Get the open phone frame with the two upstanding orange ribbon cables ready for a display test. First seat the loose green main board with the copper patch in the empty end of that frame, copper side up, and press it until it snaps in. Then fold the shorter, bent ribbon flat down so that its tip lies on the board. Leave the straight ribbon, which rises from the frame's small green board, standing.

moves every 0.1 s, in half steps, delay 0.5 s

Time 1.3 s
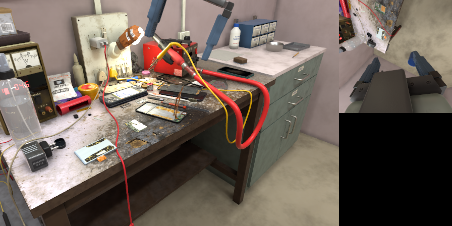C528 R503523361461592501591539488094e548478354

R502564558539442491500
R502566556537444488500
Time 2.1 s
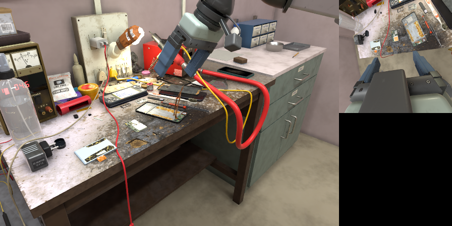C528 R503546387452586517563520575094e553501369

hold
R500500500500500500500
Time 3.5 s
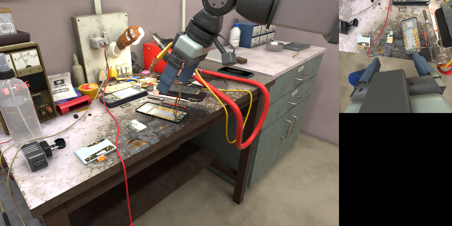C528 R500555393460590516552508585083e543507375

R451564510487518475500
R464558507490512482500
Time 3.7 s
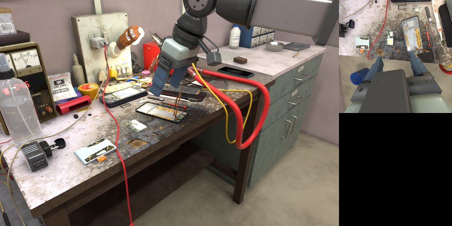C528 R493559394469594513559508581065e530508379

R478546505493508488500
R488528502496506493500
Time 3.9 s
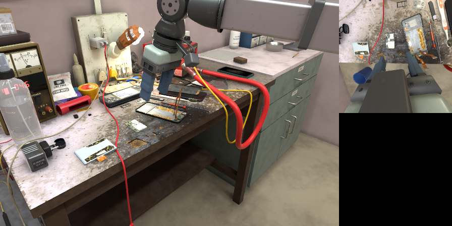C528 R486564396480598509565506576055e517511383

R496516501
R497508500
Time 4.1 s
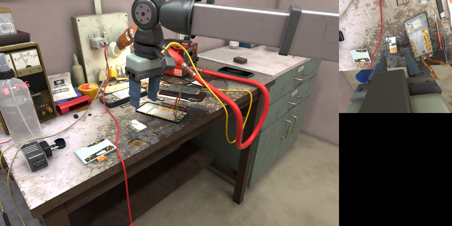C528 R479571397492600504571503570052e505516386

hold
R500500500
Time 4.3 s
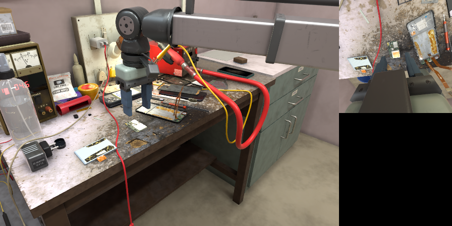C528 R476577398498600501574501568052e500521388

hold
hold
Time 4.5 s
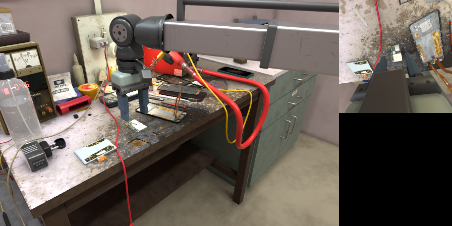C528 R475579398500600500575500566052e498522389

R502512499500496500500
R503526497500494500500
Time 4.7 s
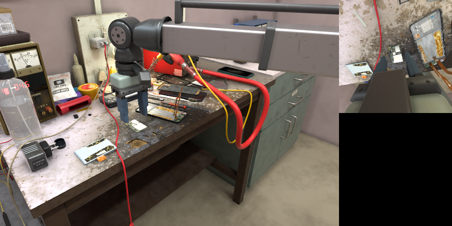C528 R475580398500600500575500566052e498523389

R503530497
R502524499
R500520500
